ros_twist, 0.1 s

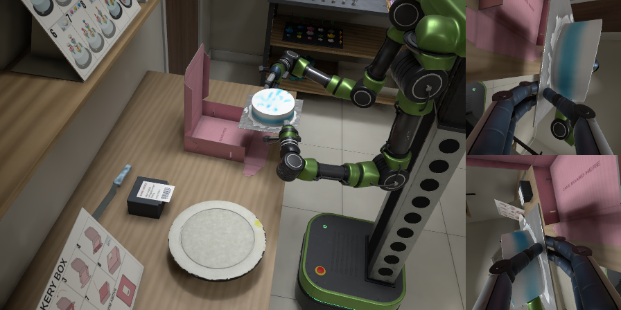R 531 -99 196, 23 85 -47, -13 -45 -88, 0, tips 0 -9 145, 12 6 146, -12 6 146. L 424 98 197, 18 -86 -47, 10 -46 88, 0, tips 0 7 145, 12 -8 146, -12 -7 146. Base. Camera 369 1375 1221, 13 -73 -68, -97 -23 5

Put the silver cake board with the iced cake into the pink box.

right_twist: {linear: {x: 0.000, y: 0.000, z: 0.000}, angular: {x: 0.00, y: 0.00, z: 0.00}}
right_gripper: {position: 0.000}
right_thumb: {thumb_x: 0.000, thumb_y: 0.000, thumb_z: 0.000}
right_index: {index_x: 0.000, index_y: 0.000, index_z: 0.000}
right_middle: {middle_x: 0.000, middle_y: 0.000, middle_z: 0.000}
left_twist: {linear: {x: 0.000, y: 0.000, z: 0.000}, angular: {x: 0.00, y: 0.00, z: 0.00}}
left_gripper: {position: 0.000}
left_thumb: {thumb_x: 0.000, thumb_y: 0.000, thumb_z: 0.000}
left_index: {index_x: 0.000, index_y: 0.000, index_z: 0.000}
left_middle: {middle_x: 0.000, middle_y: 0.000, middle_z: 0.000}
cmd_vel: {linear: {x: -0.005, y: -0.016}, angular: {z: -0.01}}
